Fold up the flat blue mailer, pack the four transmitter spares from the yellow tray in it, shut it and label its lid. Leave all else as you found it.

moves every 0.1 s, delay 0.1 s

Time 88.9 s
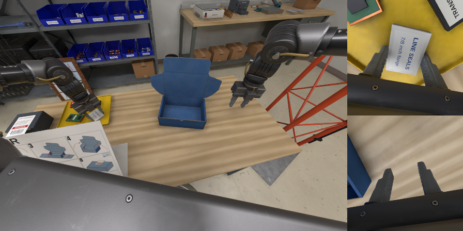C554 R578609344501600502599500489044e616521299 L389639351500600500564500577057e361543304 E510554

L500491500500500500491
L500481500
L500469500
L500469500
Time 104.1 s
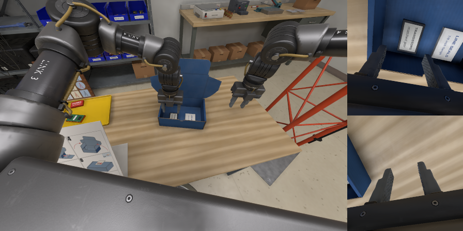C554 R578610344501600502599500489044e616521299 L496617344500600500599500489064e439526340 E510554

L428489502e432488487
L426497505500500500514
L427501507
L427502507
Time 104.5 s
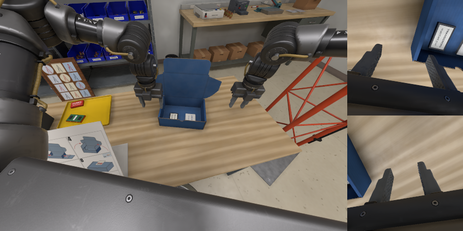C554 R578610344501600502599500489044e616521299 L472610345501600500599499489078e415520335 E510554

L427501508499499501500
L428501509499498501500e445506472
L428501512500496501500e449506470
L429501513500494500500e453508469
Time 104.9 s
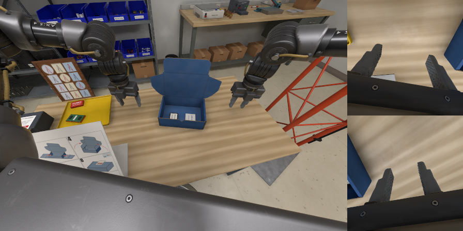C554 R578610344501600502599500489044e616521299 L444611348501600500600499490078e390523325 E510554

L430500515500493500500e460509471
L429500516500492501500
L430500517500492501500
L429501518500491501500
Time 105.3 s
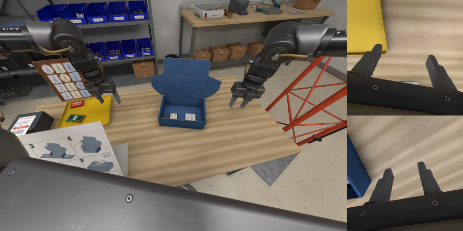C554 R578610344501600502599500489044e616521299 L417611354501600499600499499078e374526314 E510554

L430501518500491501500
L430502519501491501500e488505488
L430507519501491501500
L431512521501490501500
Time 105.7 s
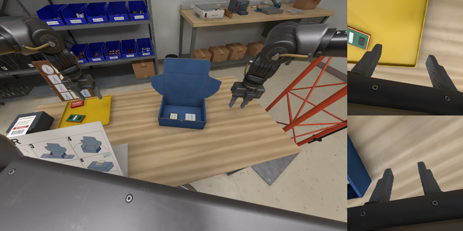C554 R578610344501600502599500489044e616521299 L390612361501600499599499510078e366530307 E510554

L433520521500490501500
L435524523500490501500
L440528522500490501500
L445528522501490502500e528523533
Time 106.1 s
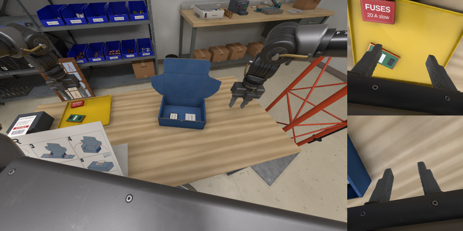C554 R578610344501600503599500489044e616521299 L364619368502600499597499523078e367535310 E510554

L461520516501493502500
L480509510
hold
hold
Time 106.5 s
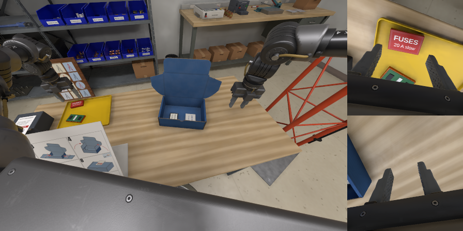C554 R578610344501600502599499489044e616521299 L348627374501600499595499532078e376542320 E510554

hold
hold
hold
L501500501
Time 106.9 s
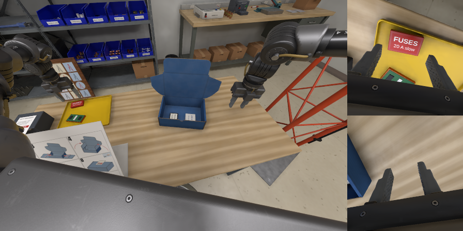C554 R578610344501600502599500489044e616521299 L348626374500600500595500532078e376542320 E510554

L501500501
hold
hold
L500512501500500500506
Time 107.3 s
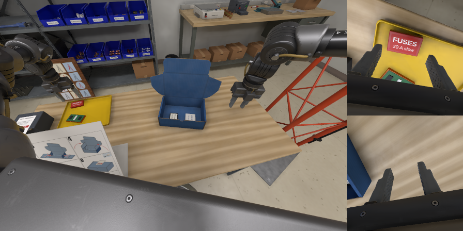C554 R578610344501600502599500489044e616521299 L348627375500600500595500532078e376543320 E510554

L499524501e501519503
Re500499500 L499530500e502526504
L500526500501501500500e500522501
L500518500e500514500
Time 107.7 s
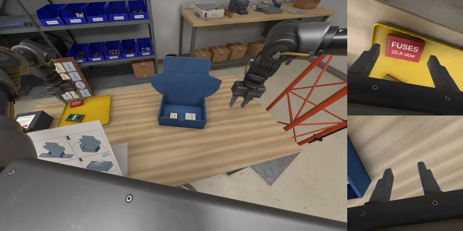C554 R578609344501600502599500489044e616520299 L348632375500600499595500532084e377547321 E510554

L500514499e500511500
L500507500e500506501
Le500502501
hold
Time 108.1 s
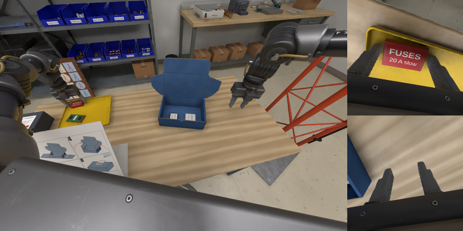C554 R578610344501600502599500489044e616521299 L348640375500600500595500531084e377553322 E510554

hold
hold
L500500500500500500478
hold
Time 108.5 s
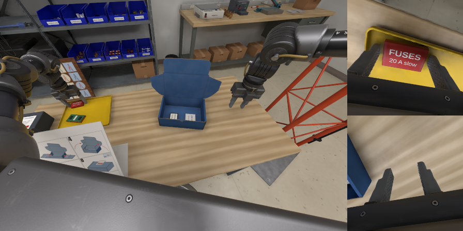C554 R578610344501600502599500489044e616521299 L348640375500600500595500531084e378553322 E510554

hold
hold
L500496500
L500490500
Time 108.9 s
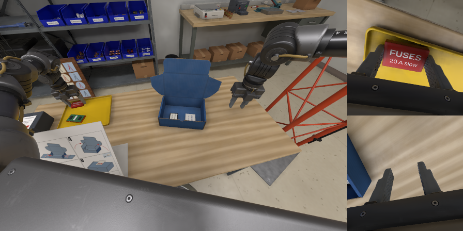C554 R578610344501600502599500489044e616521299 L348640375500600500595500531069e378553322 E510554

L500480500500500500490
L500469499
L501469499
L501481499
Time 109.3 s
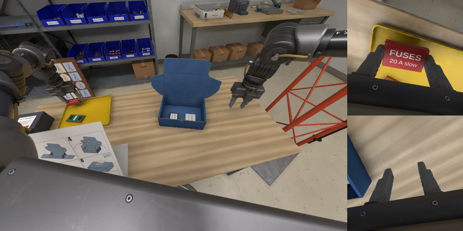C554 R578610344501600502599500489044e616521299 L348632375500600501595499531069e377549321 E510554

hold
hold
hold
hold
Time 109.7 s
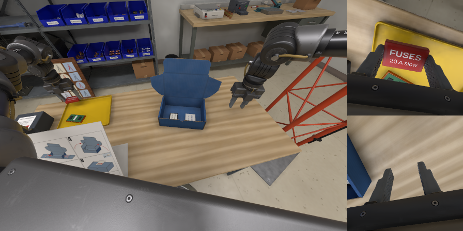C554 R578610344501600502599500489044e616521299 L348629375500600500595500531069e377546321 E510554

hold
hold
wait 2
L500499499
L500499499
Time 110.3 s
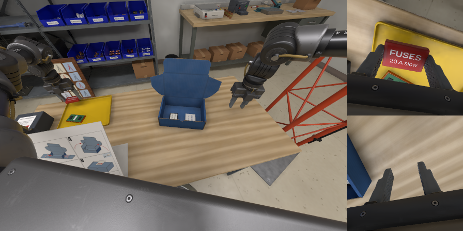C554 R578610344501600502599500489044e616521299 L348629375500600500595500531069e377546321 E510554

hold
hold
L520489493499503500500
L539477486500506500500
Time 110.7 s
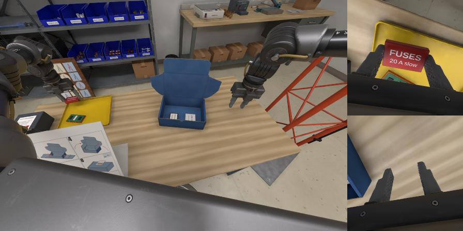C554 R578610344501600502599500489044e616521299 L348629375500600500595500531069e376546321 E510554

L555467481501509500500
L559466478500510500500e479477472
L565470478499510500500e490476482
L568477480499510500500e498474490
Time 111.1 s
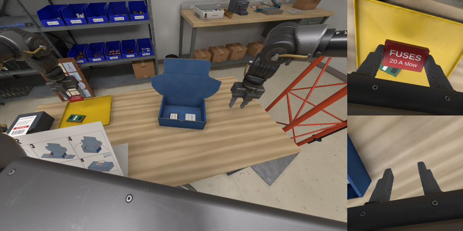C553 R578610344501600502599500489044e616521299 L366619369500600501598500522069e366538309 E510554

L570485480499509499500e504478498
L572491480499509499500e509484505
L571496480499509499500e514489512
L571499481499509499500
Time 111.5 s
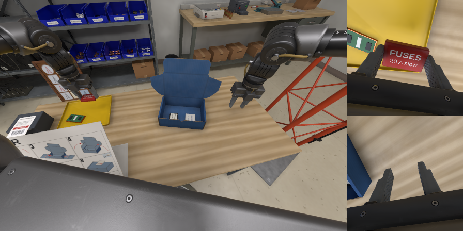C554 R578610344501600502599500489044e616521299 L391612361499600501600501510069e367529307 E510553

L573500482499509499500
L573500482499508499500
L574499483500508499500e536489528
L574499484500507499500e543488530
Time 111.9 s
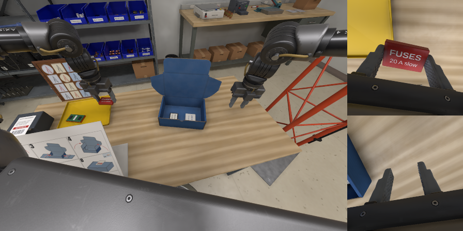C554 R578610344501600502599500489044e616521299 L418612354499600500600501498069e375526315 E510554

L574500485500506500500e550489532
L575500487499504500500e555492532
L574500490e558493529
L574500491499501499500e562495526
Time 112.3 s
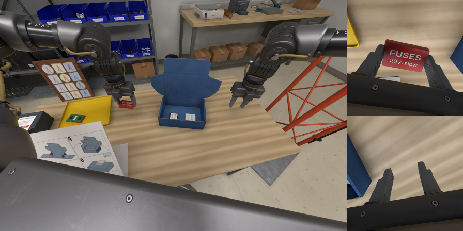C554 R578610344501600502599500489044e616521299 L446612348499600501600501491069e393522327 E510554

L573499492e564496522
L573499492e567498518
L573499493e568499513
L574499494e570500508
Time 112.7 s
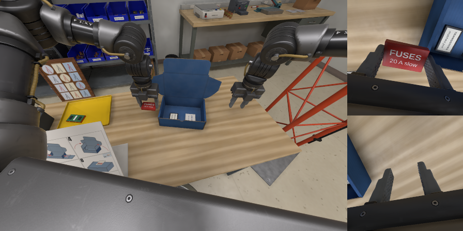C554 R578610344501600502599500489044e616521299 L474611345500600500599500490069e418521336 E510554

L573499494
L573499495
L571507495
L567519497
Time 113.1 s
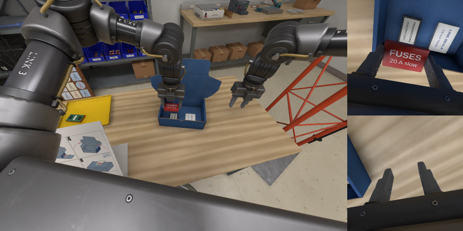C554 R578610344501600502599500489044e616521299 L502611343500600499599500490069e445521337 E510554

L550538498
L529555500
L510555501e517536503
L501542501
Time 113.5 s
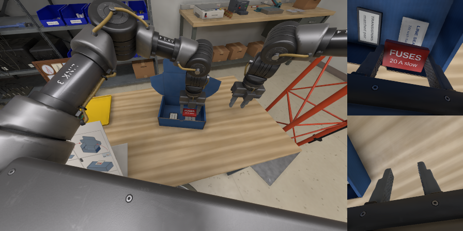C554 R578610344501600503599500489044e615521299 L522623342499600499599501490069e465531336 E510554

L498524501
L498516499501500500515
L499509500
hold
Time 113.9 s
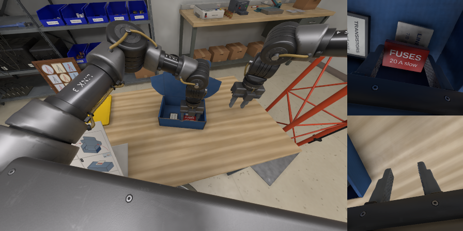C554 R578610344501600502599500489044e616521299 L523636342500600500599500490069e468539337 E510554

hold
hold
hold
hold
L499471500
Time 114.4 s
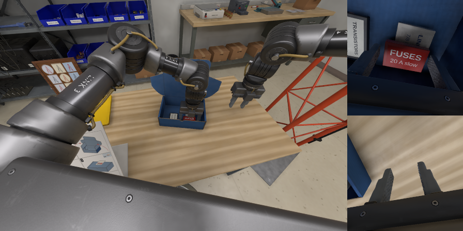C554 R578610344501600502599500489044e616521299 L523637342500600500599500490084e468540337 E510554

L494445501
L479433501
L460445500
L441463501
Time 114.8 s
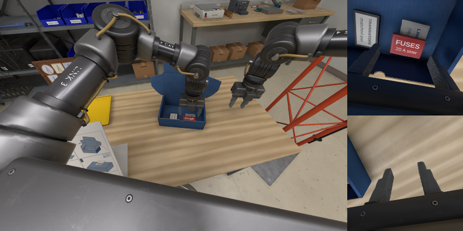C554 R578610344501600502599500489044e616521299 L520621342500600501599500490084e463529336 E510554

L429480503499500500497e430480503
L423493504
L422498505499500500491
L423500506
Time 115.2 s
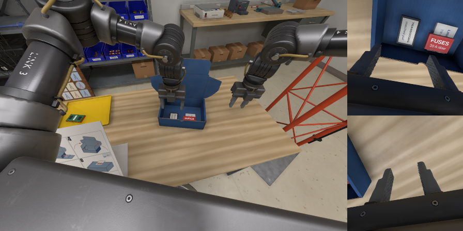C554 R578610344501600502599500489044e616521299 L496611343500600501599500490081e438520337 E510554

L423501507500500501497
L423501507500500501500e430500482
L422501507500499501500e432501477
L423500506499495500500e432503472
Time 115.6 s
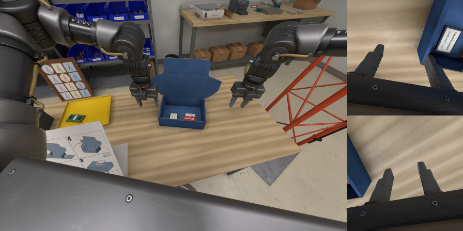C554 R578610344501600502599500489044e616521299 L466611346500600501599500490072e410521334 E510554

L423501504499489500500e436508469
L423501501500480501500e441502464
L423501499500473501500e446502461
L425500498500467501500e450506460
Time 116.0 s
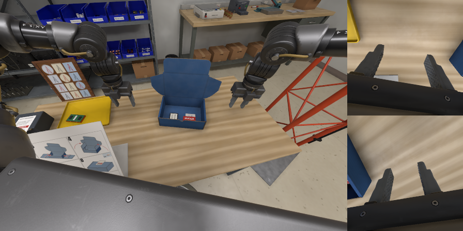C554 R578610344501600502599500489044e616521299 L437612348501600500600499503072e385523322 E510554

L425500498500463501500e452514459
L426500498500462501500e458517460
L427502499500462501500e464517462
L430506499500462501500
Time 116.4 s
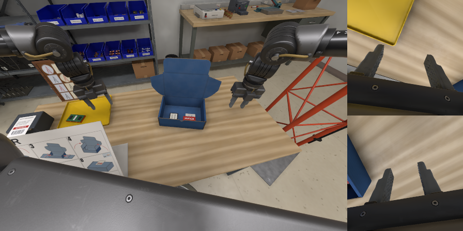C554 R578610344501600502599500489044e616521299 L408612347500600500588500547072e366527306 E510554

L432513499500461501500
L435520499500461501500
L438525500500461501500
L442528500500461501500
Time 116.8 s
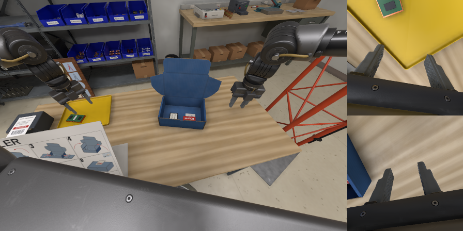C554 R578610344501600502599500489044e616521299 L382616347501600500554500584072e356535294 E510554

L449528500500464501500
L466519500501475501500
L486507501
L498500502
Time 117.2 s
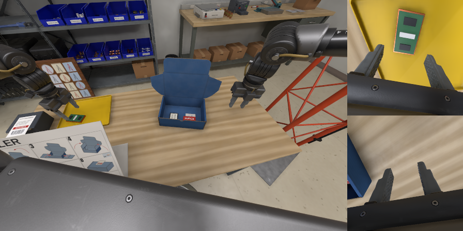C554 R578610344501600502599500489044e616521299 L363626346501600499512500599072e353542289 E510554

L501499502500500501500
hold
hold
L500512501
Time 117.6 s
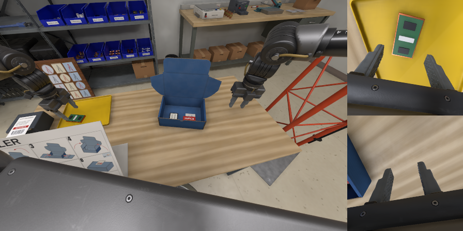C554 R578610344501600502599500489044e616521299 L362626347500600500510500600072e352542290 E510554

L501524501
L501530501
L500526501
L500519500
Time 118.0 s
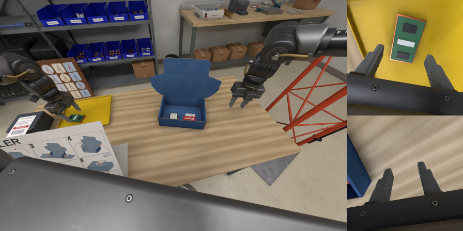C554 R578610344501600502599500489044e616521299 L362633347500600500510500600072e353544291 E510554

L500513499
hold
L500503500
hold
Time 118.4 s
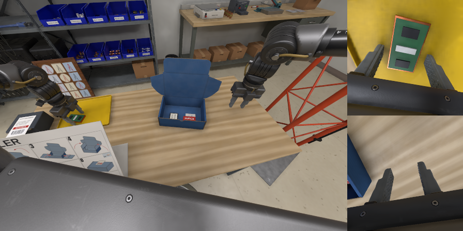C554 R578610344501600502599500489044e616521299 L362639347500600500510500600072e354546292 E510554

L500500500
hold
L500499500500500501470
hold
L500500500500500500500
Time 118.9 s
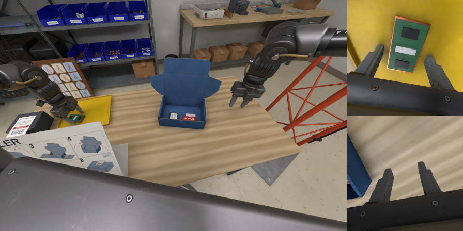C554 R578610344501600502599500489044e616521299 L362640347500600500510500600072e354546292 E510554

hold
hold
hold
L500497500
L500491500
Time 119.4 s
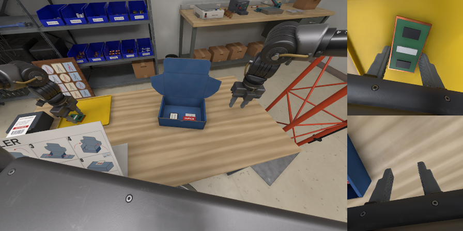C554 R578610344501600502599500489044e616521299 L362639347500600500510500600050e354546293 E510554

L500480500500500500490
L501467500
L501467500
L501478500
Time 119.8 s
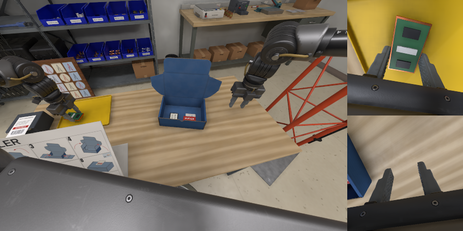C554 R578610344501600502599499489044e616521299 L362633347500600500510500600050e353544291 E510554

L500493499500500500500
L500499500
hold
hold
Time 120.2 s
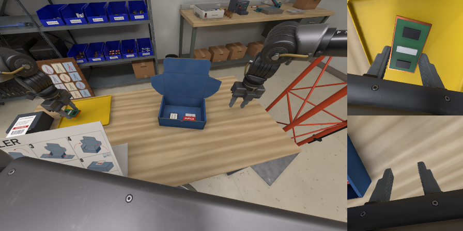C554 R578610344501600502599500489044e616521299 L362628347500600500510500600050e353543290 E510554

hold
hold
L520486500500514500500
L540473500500529500500
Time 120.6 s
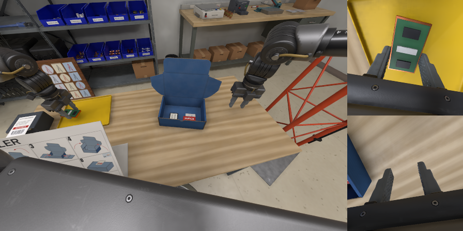C554 R578610344501600502599500489044e616521299 L362628347500600500510500600050e353543290 E510554

L555464501500538500500
L560464501500539500500e513479518
L564471501500539500500e518474523
L568478500500539500500e524468527
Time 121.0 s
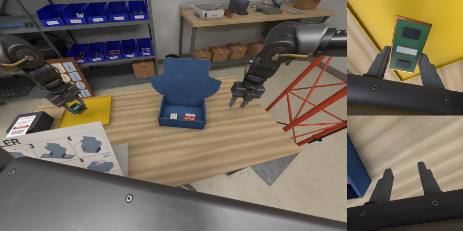C554 R578610344501600502599500489044e616521299 L380618348500600500550500587050e355538294 E510554

L570487500499539500500e529471532
L573492500499539500500e535474536
L576497500499539500500e540480540
L577498500500539499500e545483540
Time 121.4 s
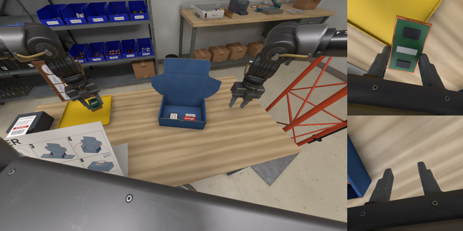C554 R578610344501600502599499489044e616521299 L406612348499600500586501551050e366528306 E510554

L578499500500536499500e551485540
L579499500500532499500e557486539
L580499499500525500500e562488538
L580498499500518499500e565491534
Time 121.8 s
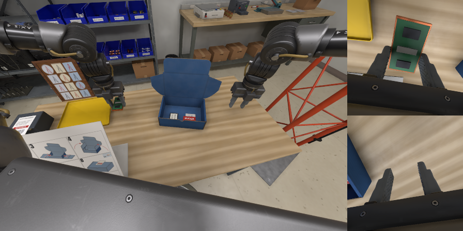C554 R578610344501600502599499489044e616521299 L435612348499600500600501506050e385521321 E510554

L579498498500510499500e567493529
L580498497e570495524
L578498496e571497519
L578499496e572499514
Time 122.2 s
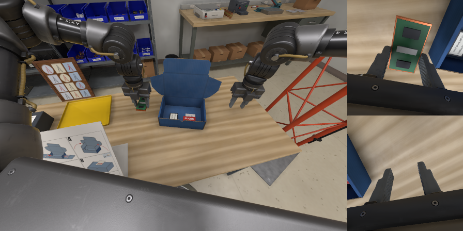C554 R578610344501600502599499489044e616521299 L465612347499600500599501489050e411519333 E510554

L575507496
L569520497
L549542499
L527558500
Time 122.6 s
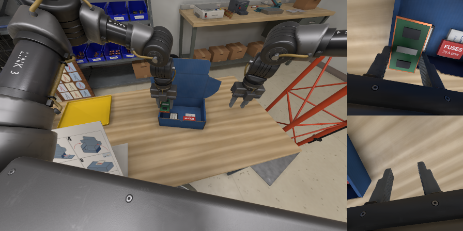C554 R578610344501600502599500489044e616521299 L493615346499600500599501489050e438521338 E510554

L508553500
L500538500
L498520500
L498513499501500500514
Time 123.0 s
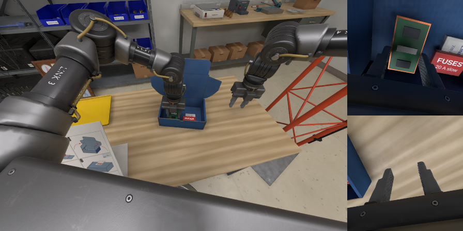C554 R578610344501600502599500489044e616521298 L501634345500600500599500489050e447535340 E510554

L499506500
hold
hold
hold
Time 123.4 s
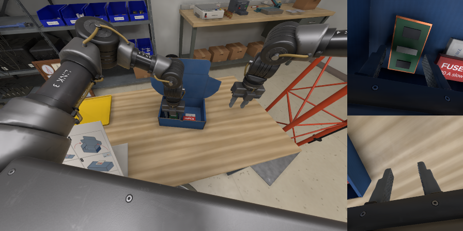C554 R578610344501600502599500489044e616521299 L501637346500600501599500489064e447538341 E510554

hold
hold
hold
hold
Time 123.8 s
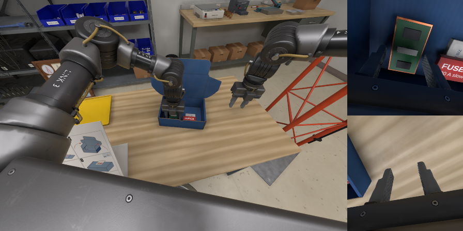C554 R578610344501600502599500489044e616521299 L500637346500600500599500489064e447538341 E510554

R500487500501491505500 L500474500
R500474500501481509500 L498447500500501500500
R501465499502475511500 L492429499500506500500
R500466498503474511500 L483431497499513500497
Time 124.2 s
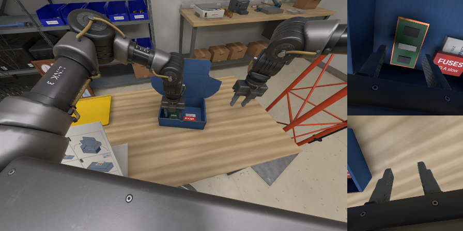C554 R578606344495600503600505500044e619519295 L500629345500600501599500489064e446532340 E510554

R500469500504474511500 L472436501499521497500
R499472501505474511500 L465443505499526493500
R499476501506474511500 L462451510500529488492
R499478501507475511500 L462459512501529483486
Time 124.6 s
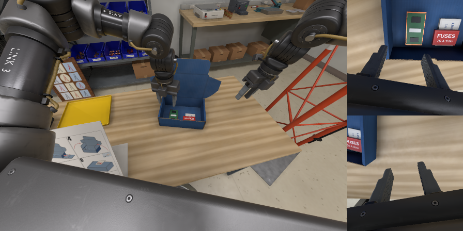C554 R578594344480598503592518534044e624515289 L491604346504600500594496466061e431515335 E510554

R500481501508475511500 L464467514503529481500
R500484501509475510500e511497487 L467473516504529480497e430505477
R499488502511475510500 L472479518506529481500e443508479
R498491505512476510500 L477483519508529482500
